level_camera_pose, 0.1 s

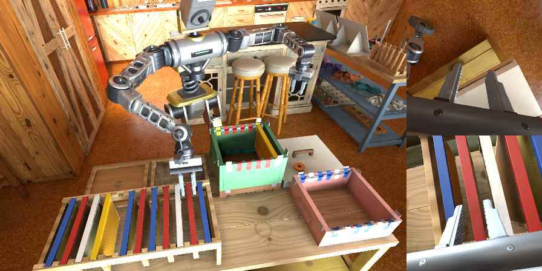R -78 645 506, 7 84 -55, -99 0 -13, 29. L 479 580 1103, 1 100 1, 78 0 -62, 36. Base. Camera 821, -2 62 79, 100 4 0
R480661377507584445401500487029 L620645526501600501578500438036 B500500500

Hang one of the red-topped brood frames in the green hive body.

R481665377
